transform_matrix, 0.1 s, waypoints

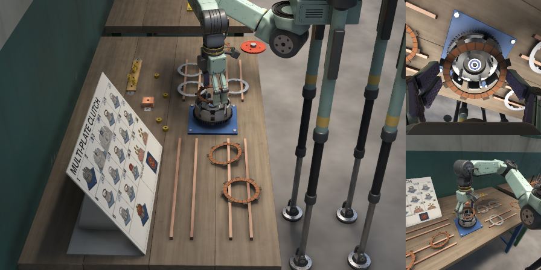R 485 236 110, 0 0 -100, 37 -93 1, 103. Base. Camera 490 1706 1052, 2 -80 -60, -100 -1 -1
matrix: 0.927 0.374 0.004 0.485 0.374 -0.927 -0.004 0.236 0.002 0.005 -1.000 0.110; gripper: 0.103
base: 0.000 0.000 0.000

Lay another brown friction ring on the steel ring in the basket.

matrix: 0.930 0.366 0.005 0.485 0.366 -0.930 -0.004 0.236 0.003 0.006 -1.000 0.082; gripper: 0.097
